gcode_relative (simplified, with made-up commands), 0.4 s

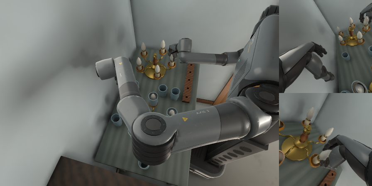R 467 -271 182, 0 -1 -100, 65 -76 1, 32, tips 16 21 123, 26 71 125, 6 70 125, -14 43 56. L 630 137 364, 0 -1 -100, -62 78 0, 76, tips 16 0 124, 28 -93 125, 6 -93 125, -13 -40 67. Base. Camera 253 499 1018, 30 -42 -86, -89 -46 -8

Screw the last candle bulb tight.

T1 G91 G1 X1.2 Y-0.7 Z-0.7 A0.1 B0.5 C42.4 S42.6
T1 M100 (thumb) 0.0 -2.4 0.0
T1 M100 (index) 0.3 3.5 0.1
T1 M100 (middle) 0.0 5.5 -0.2
T1 M100 (ring) 0.2 -3.2 9.7
T2 G91 G1 X0.4 Y-0.5 Z-0.1 A0.0 B0.0 C0.0 S75.9
